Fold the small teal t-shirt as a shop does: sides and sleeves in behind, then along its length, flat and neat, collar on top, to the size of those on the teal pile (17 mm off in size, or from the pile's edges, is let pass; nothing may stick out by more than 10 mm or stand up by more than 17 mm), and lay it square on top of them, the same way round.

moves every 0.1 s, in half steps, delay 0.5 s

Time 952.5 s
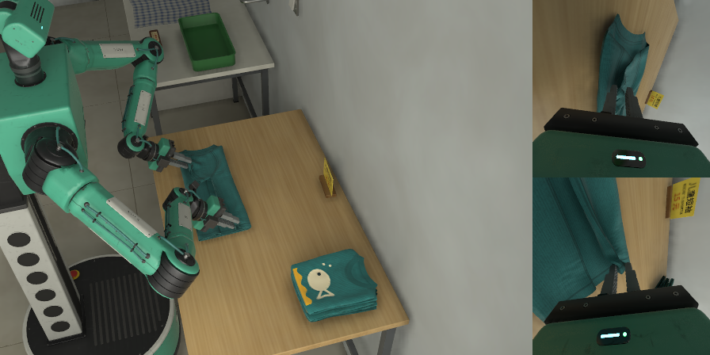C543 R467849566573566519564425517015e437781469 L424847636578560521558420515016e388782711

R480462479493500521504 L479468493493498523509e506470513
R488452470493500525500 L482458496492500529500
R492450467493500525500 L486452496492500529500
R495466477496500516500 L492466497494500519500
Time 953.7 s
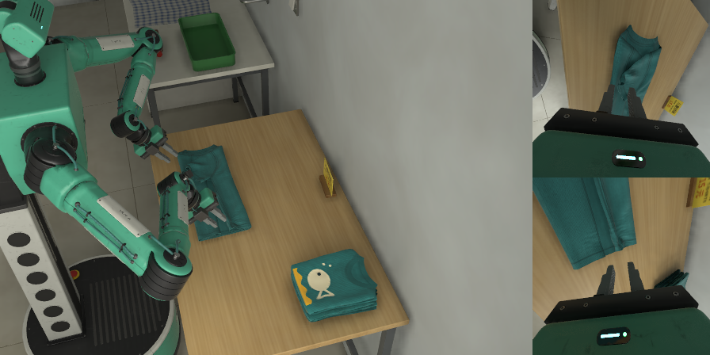C543 R457837558552584514581446521025e435769460 L413837633557581515578441521025e387775715

R484500502506534513500e508514517 L520504504499512524500
R484500502506534513500e508516519 L520506504499512528495
R486502500508536513500e504516515 L518508502498514530500
R486502502508536513504e504514515 L518510502498516530495
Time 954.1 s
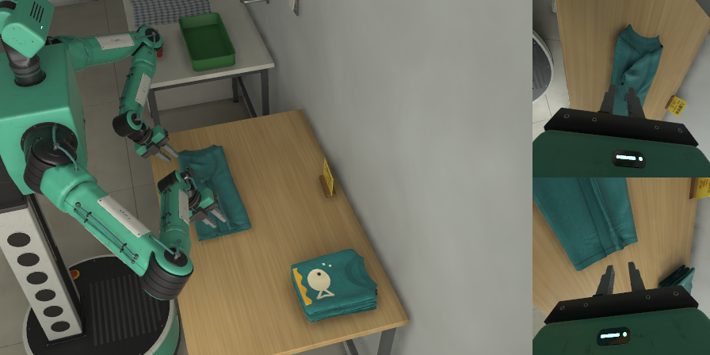C543 R456837558550586510585449509028e437771462 L414837633552584514582446518017e388772717

R484502502506534513500 L516510504498516530500
R486500502507534511500 L514510504499518528500
R486500502507534511500 L510514501497520526500
R484500502506534513500 L510516501497520524500
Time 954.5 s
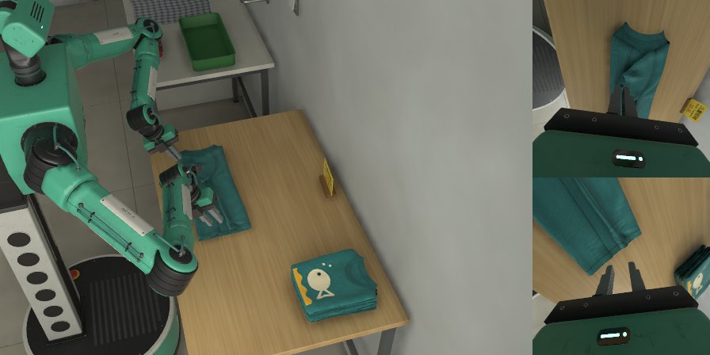C543 R454838558543590502589457484028e438774466 L418838634538592509592462511004e389764718

R483500504508534513500 L506520501497520522500
R485500504508534513503 L504520500496518518500
R485502504506534513500 L502516502496514514500
R483500504506534513500 L502514502499510510500
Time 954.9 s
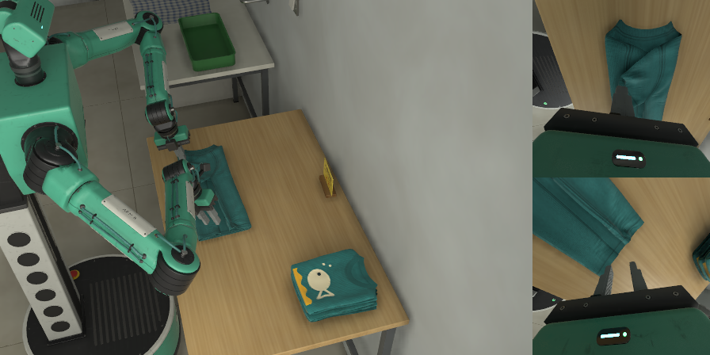C543 R451838559535593497585466460032e438777468 L422841634518598505598482499000e391760718

R483500504507536511500 L500518500499506506500
R485500504507534511503 L498522500
R485500504508534513500 L496522500
R485500504508534513500 L498518500
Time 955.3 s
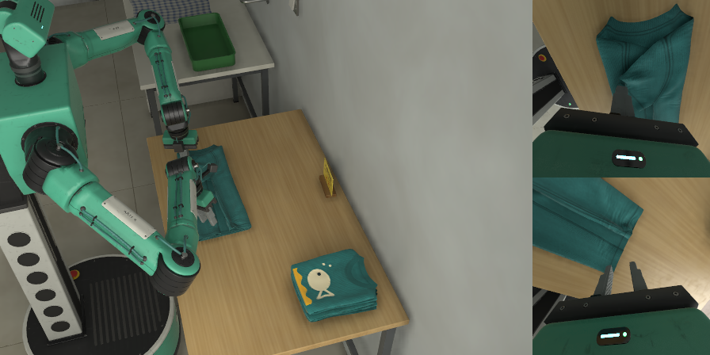C543 R448839559525597495575477438035e438780470 L424845634504600500599496486000e392759717

R483500504506534513500e496508498 L498514500
R483500506506534513500e498506500 L498510500
R485500506506536513500 L498508500
R487500506507532511503
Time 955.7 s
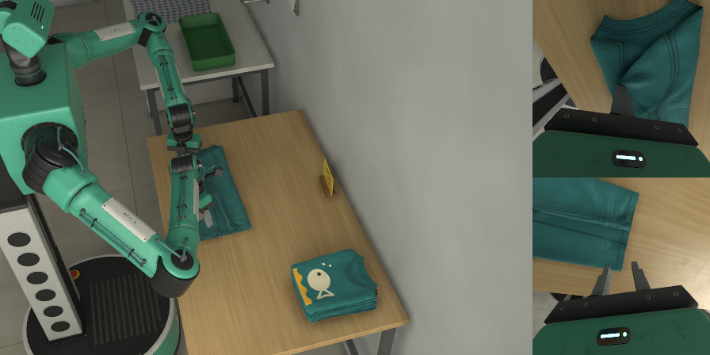C543 R445839560515599494559487420038e437783470 L424849635500600500598500483000e393762716

R492498503505520507500 L498502502
hold
R498498500
R498500502500500500500 L498500500
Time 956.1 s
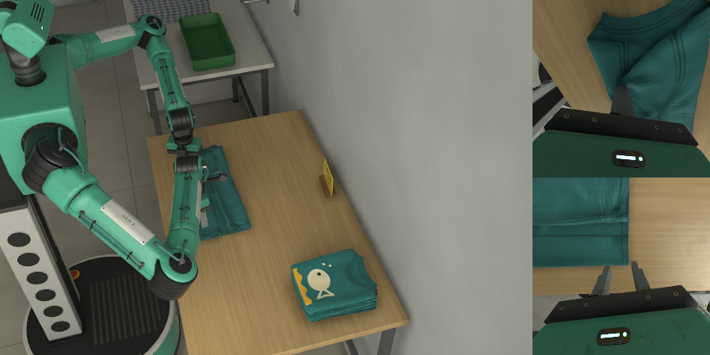C543 R442839561505600497537496407038e436785470 L424852634500600500598500483000e393763716

hold
R498498500
hold
hold
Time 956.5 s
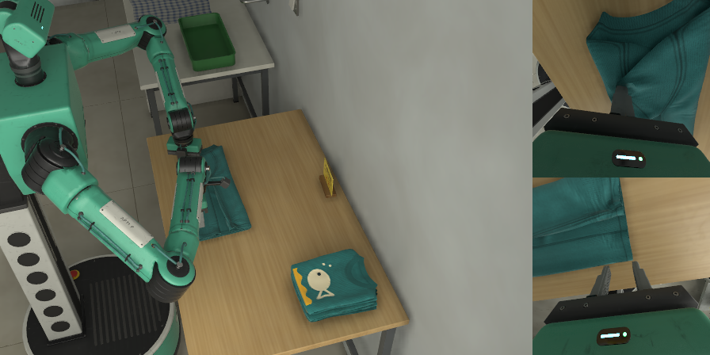C543 R441839562500600500526500403041e435785469 L424853635500600500598500483000e392763716

hold
L500488500500502500500e506486499
L500474500500504500500
L500466500500504500500
L502464498500506500510
L504468497500512500506
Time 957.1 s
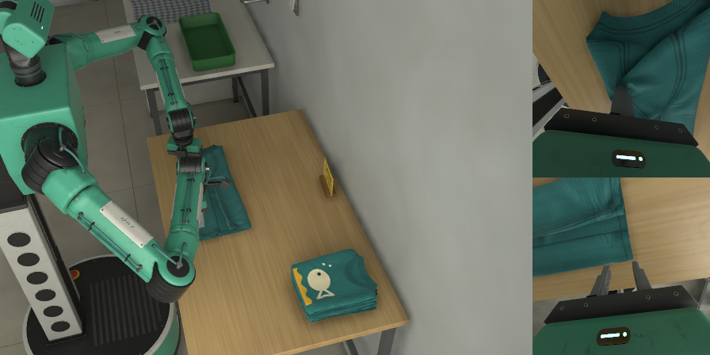C543 R441839562500600500526500403041e435785469 L424853634500600500598500483000e393763716

L511470493500516500508
L522472487500520500500
L533472480500524500505
L544474473502526500500
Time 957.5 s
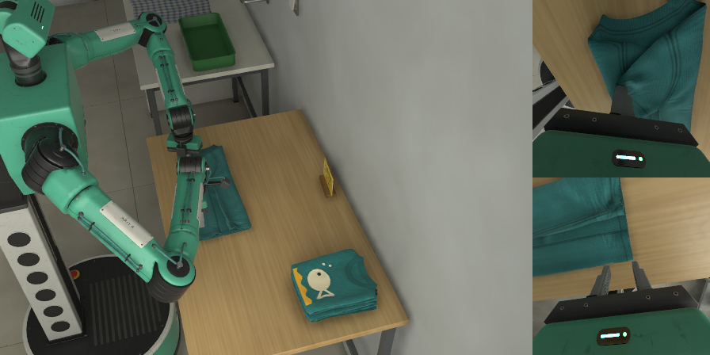C543 R441839562500600500526500403041e435785469 L424848635500600500598500480000e393759716

L555476464502528500505
L564476457500530498500
L566480452498530498504
L565486450500530500500
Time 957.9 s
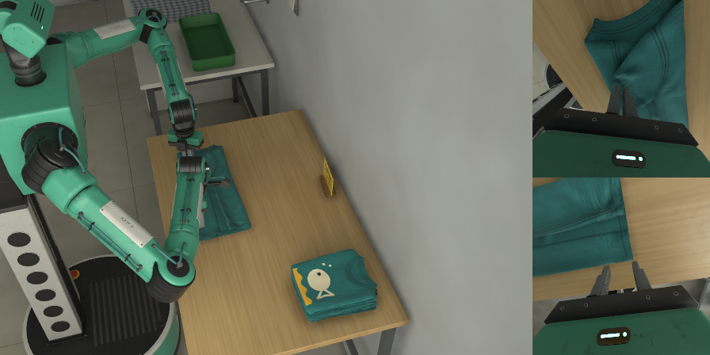C543 R441839562500600500526500403041e435785469 L428842633500600500595500468011e397755714

L563490447500532500505e546494439
L559494447500534498500e542498439
L557496447500534498505e538504438
L555498444500534500500e536508434
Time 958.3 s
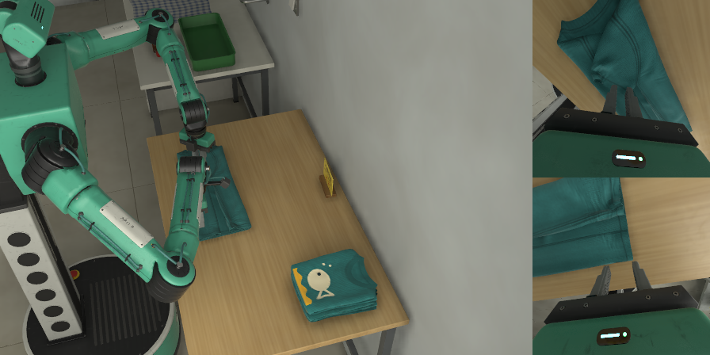C543 R441839562500600500526500403041e435785469 L440837625500600500586500449020e406753705

L556500440500532500504e535506430
L552500440500532498500e531506431
L548500437498532498504e529506429
R498502502 L540500440498532498500
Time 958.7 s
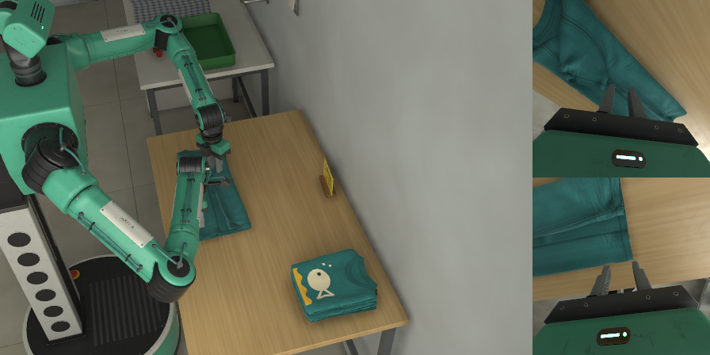C543 R441839562500600500526500403041e435786469 L453836614500600500572500430030e415752692

R498506502 L533500442500530500500
R498512502 L525502445500524500500
R498516500 L517508448500518498500
R496518501 L510516451500512498500
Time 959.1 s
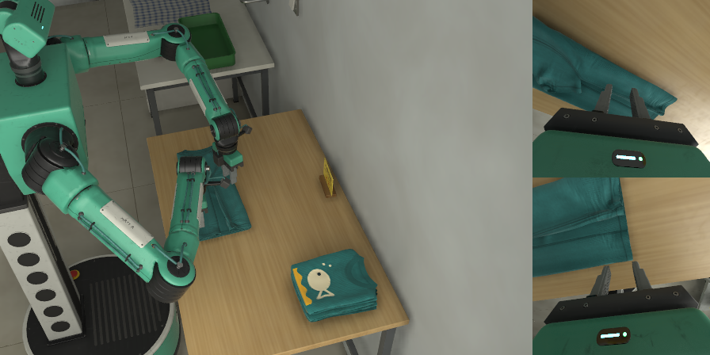C543 R441839562500600500526500403041e435786469 L465836601500600500553501415038e422753677

R496520501 L510522455500508498503
R498520502 L507528459498506500500
R500520502 L504530464498506500500
R498520502 L504530468500506498500
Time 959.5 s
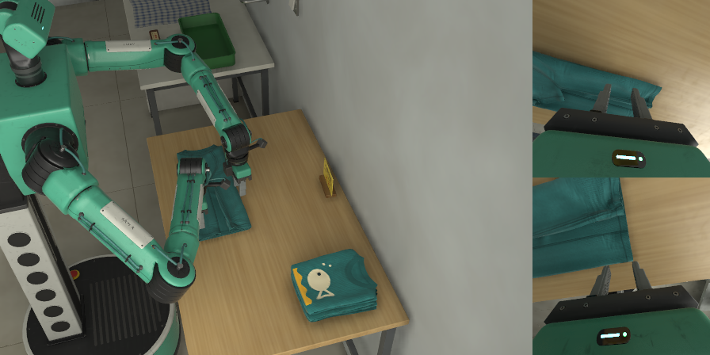C543 R441841562500600500526500403041e434787469 L472837589499600500535500406038e425756664

R498516502 L501528472
R498512500 L499524476500504500500e498514466
R498508500 L498518480
R498504502 L499510490
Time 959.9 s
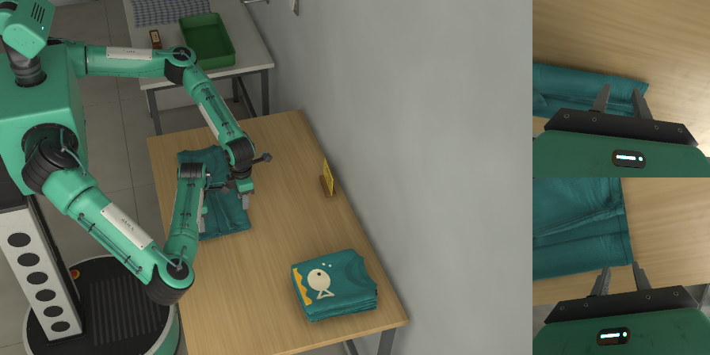C543 R441846562500600500526500403041e433788470 L474842579499600500529500404041e426761654

hold
R498498502
hold
hold
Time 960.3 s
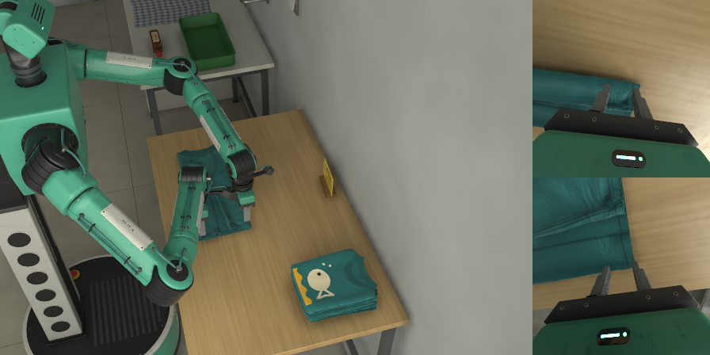C543 R441850562500600500526500403041e432789470 L475848573500600500526500403041e426764647

hold
hold
hold
hold
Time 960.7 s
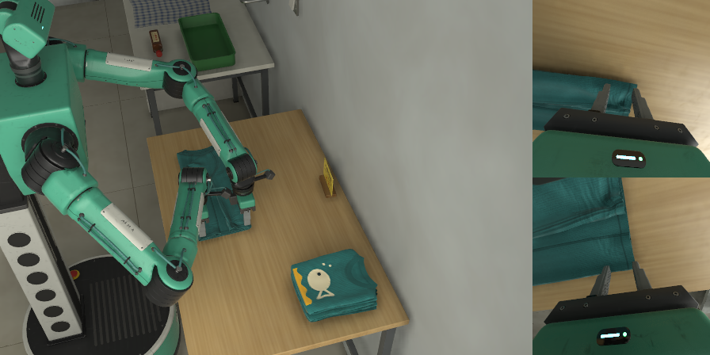C543 R441850562500600500526500403041e432790470 L475849572500600500526500403041e426764646

R498508504 L498506502
R495516507 L496516501
R495520505 L496520501
R496516503 L498516502
R498512502500500500497 L498512502500500498497
R498508502500500500509 L496508501500500498509
R498506502 L498506502
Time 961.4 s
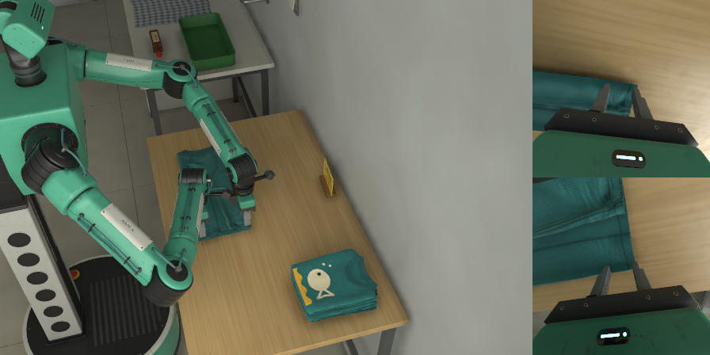C543 R441852562500600500526500403041e432790470 L475851572500600500526500403041e426765646

R498506502 L498506502
hold
hold
hold
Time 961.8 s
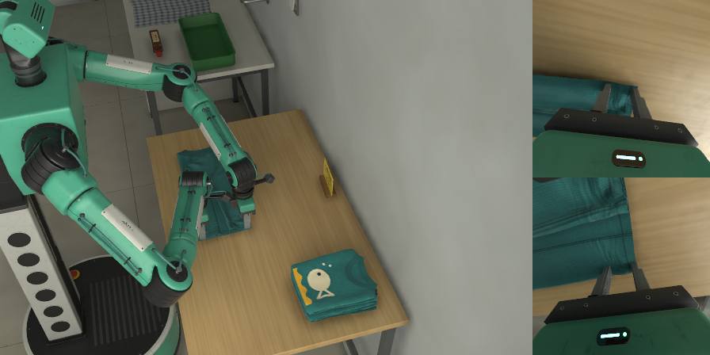C543 R440855563500600500526500403039e431792471 L475854572501600500526500403040e425767645

hold
R498504500500500500497 L498504502500500502497
R498504502500500500495 L498504502500500502495
R498504502500500500495 L498504502500500500495
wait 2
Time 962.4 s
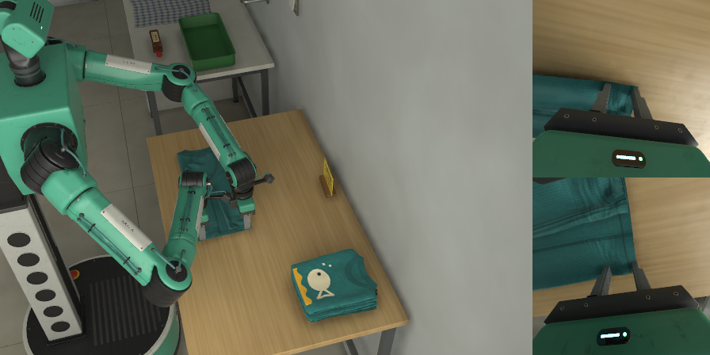C543 R440855563500600500526500403039e431792471 L475854572501600500526500403040e425767645

hold
R498504502500500500496 L498504504502500500495
hold
hold
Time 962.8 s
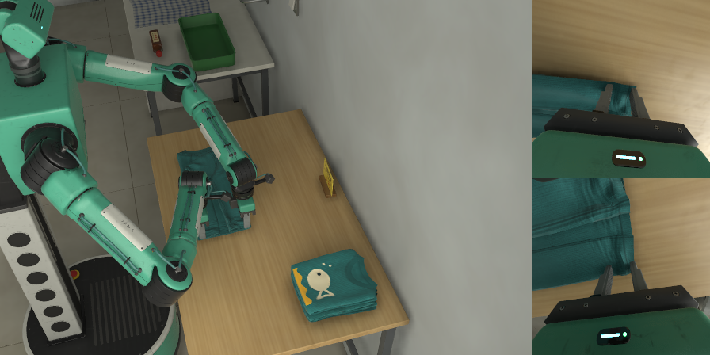C543 R440855563500600500526500403032e432792471 L475854572500600500526499403033e425767645

L498504504500500500500
R498504502500500500496 L498504504500500500496
hold
L496504503
hold
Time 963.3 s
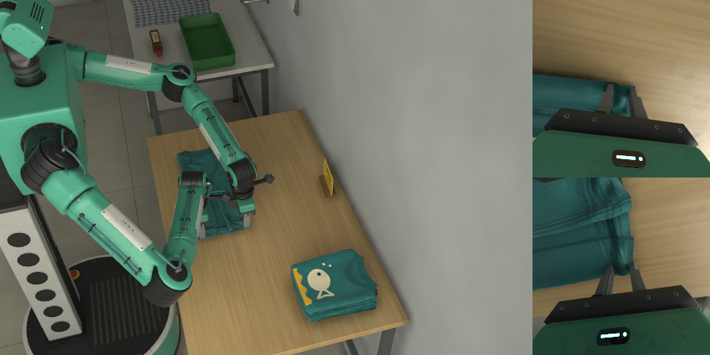C543 R440855563500600500526499403029e432792471 L475854572500600500526500403028e425767645

R498504502500500500495 L498504504500500500496
hold
hold
hold
R496504500500500500496 L498504504500500500495
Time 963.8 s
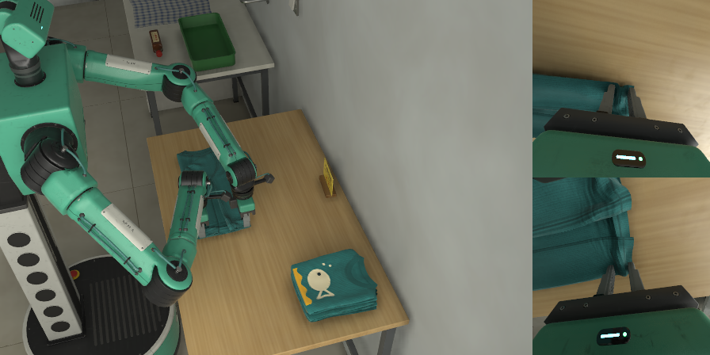C543 R440855563501600500526499403025e432792471 L475854572500600500526500403025e425767646

hold
R498504502
hold
R498504502500500502495 L498504504502500500496
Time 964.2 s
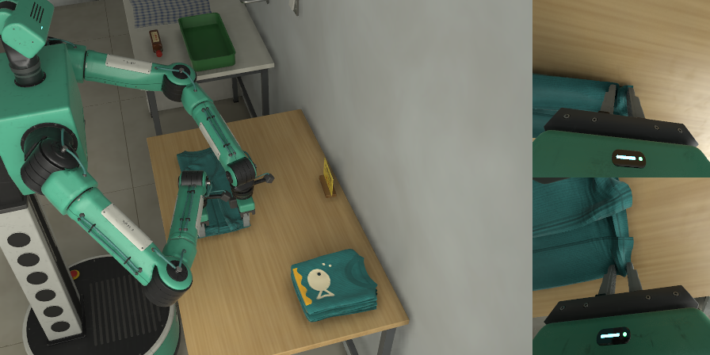C543 R440855563501600500526499403020e432792471 L475854572500600500526500403021e425767646

hold
hold
hold
R496504501500500500496 L498504504500500500496
hold
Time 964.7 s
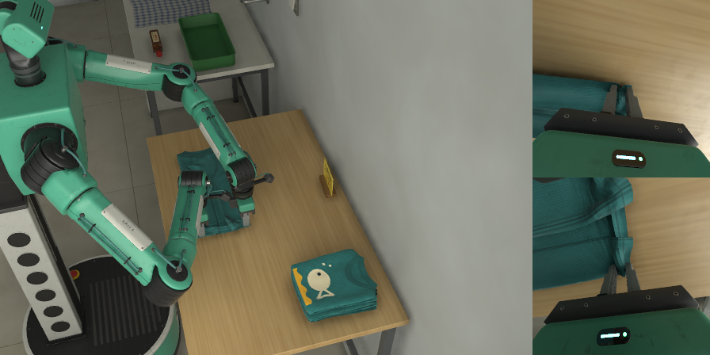C543 R440855563501600500526499403013e432792472 L475854572500600500526499403013e425767646

R498504502500500500497 L498504504500500500497
hold
L498504504500500500497
hold
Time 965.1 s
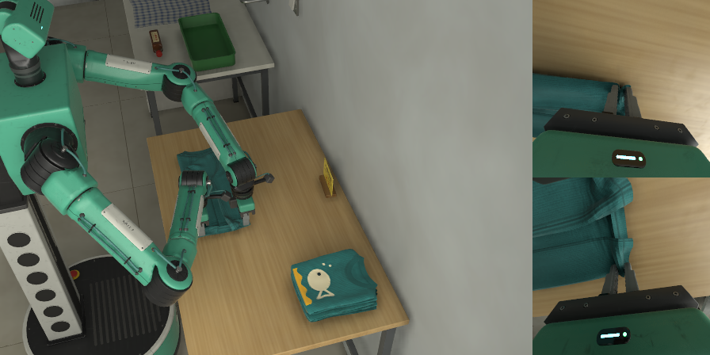C543 R440855563500600499526499403010e432792472 L475854573500600500526500403010e425767646

R498504502500500500497 L498504502
R498504502500500500505
R496504501500500500505
L498504502500500500505
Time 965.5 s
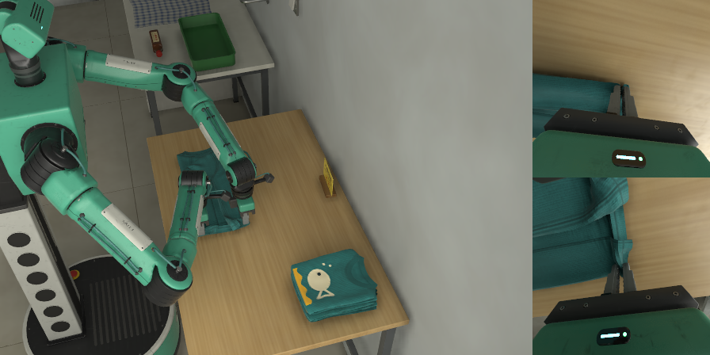C543 R440855563500600499526499403008e432792472 L475854573500600500526500403004e425767646

hold
hold
hold
hold
R498496502 L498496502
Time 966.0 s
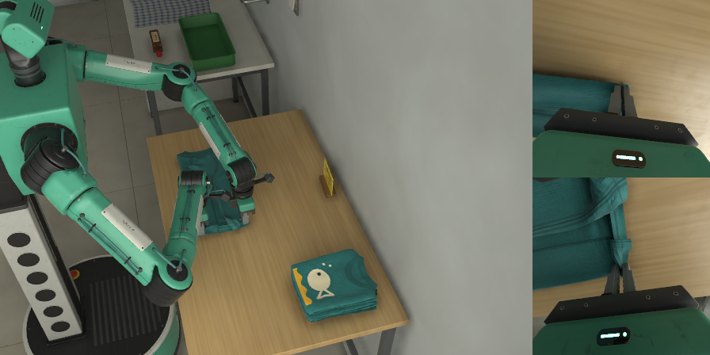C543 R440855564501600500526499403007e432792472 L475854573500600500526500403004e425767646

R498490502 L498488502
R498480500 L498480502
R496472500 L498472500
R496468501 L498466500
R496466501e510484499 L498464500e506476501
R498460502e512482499 L498460500
R498458500e512482501 L498458500498500500500
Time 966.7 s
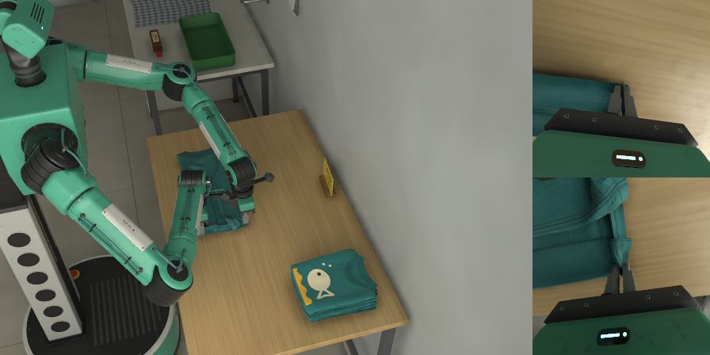C543 R440854564500600500526499403007e432792471 L475853573500600500526500403004e425766647

R496456500498500500500 L498454502
R496452501496500500500 L500452502496500500500
R496450501494500499500 L498450502
R498450502 L498450502496500498500
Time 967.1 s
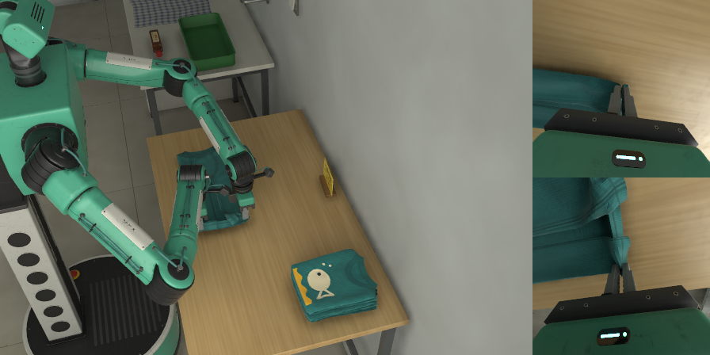C543 R440847563501600500526500403007e434789471 L475846573500600500526500403004e426761648

R498450502496500500500 L498448502496500498500
R498450502496500500500 L498450504496500500500
R498452504494500499500 L496450503494500499500
R498452504492500497500e528468520 L498452504492500497500e500476518
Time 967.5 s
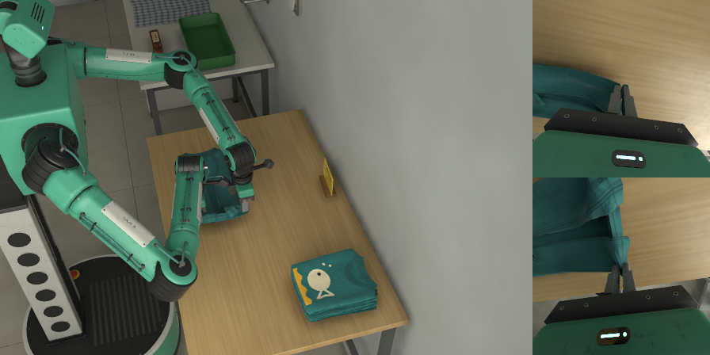C543 R440838563501600498526498403007e437786472 L475837573500600498526498403004e427757651

R495456505490500497500e536452523 L498454504492500497500
R495456507490500499500e538444523 L497456506492500499500
R495460507492500499500e532448522 L495460507490500499500
R495464507492500499500e528452520 L497464510492500497500
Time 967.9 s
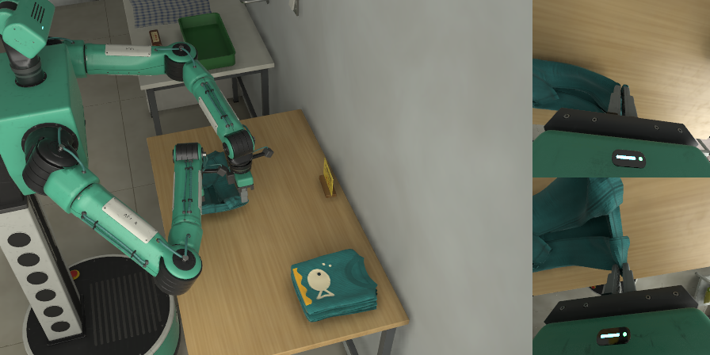C543 R440827564501600495526495403007e440782475 L475826573501600495526495403004e427752655

R495468507492500499500e526454521 L495468507492500497500
R495472507492500499500e521464523 L495472507494500497500
R495476505e514470514 L495476507494500499500
R495480505496500498500e512474514 L497480506
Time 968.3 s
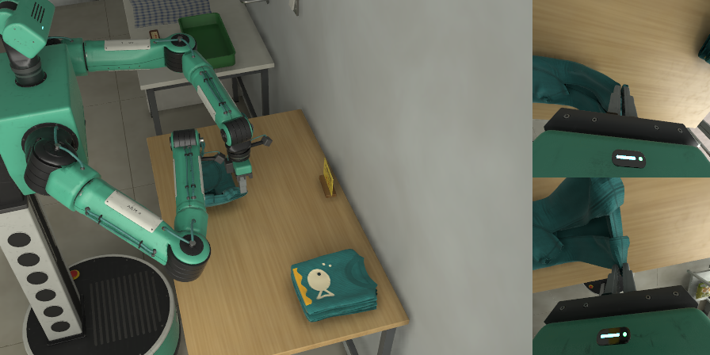C543 R440818565503599489526489404007e447772479 L475817574503599490526490404004e427747661

Re507484509 L498488504498500500500
R498494504 L498494502
hold
hold
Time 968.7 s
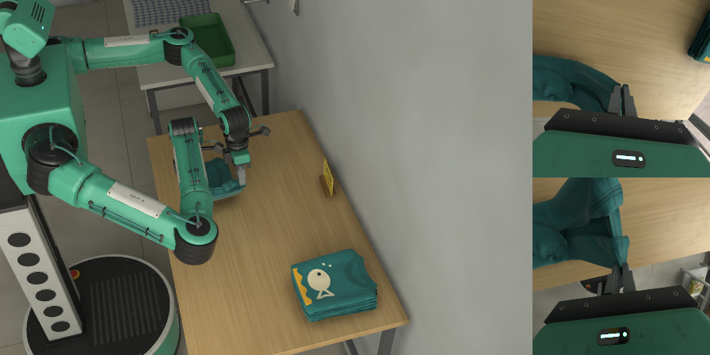C543 R439812566504599484525484405007e451764483 L474811575504599485525484405004e426745665

hold
hold
hold
R496500501
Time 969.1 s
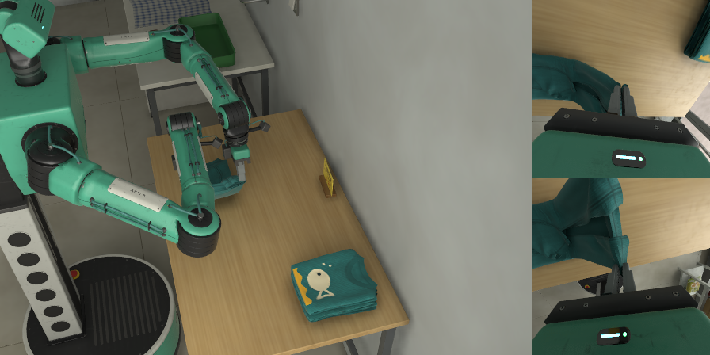C543 R439810566505598483525483405007e452761485 L474809576504599484525483405004e426744666

hold
hold
hold
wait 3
R495500509498500500500e506494513 L495500507496500498500
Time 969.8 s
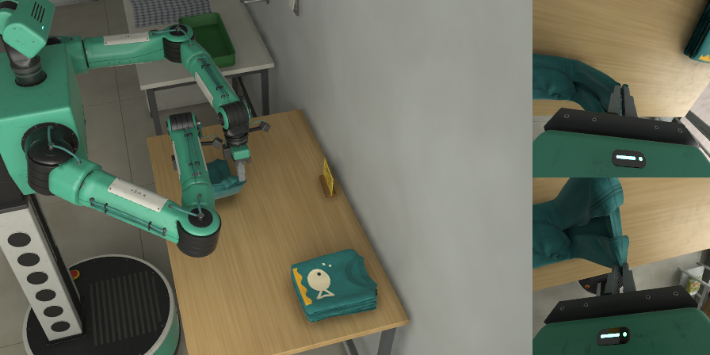C543 R439810567505598483525483405007e452762485 L474809576504599484525483405004e426744666

R494502517496500500500e513486526 L494502515
R491504523494500499500e518476536 L491504523494500497500
R491504527492500497500e521468543 L491506527492500499500
R490506531490500497500e524462553 L490506531490500499500
R488508535490500497500e523460559 L490506535490500497500
R485508538490500499500e520464569 L487510539490500497500
R487508541488500499500e517466577 L485510540488500497500
R487508543488500497500e515466578 L484510544488500497500
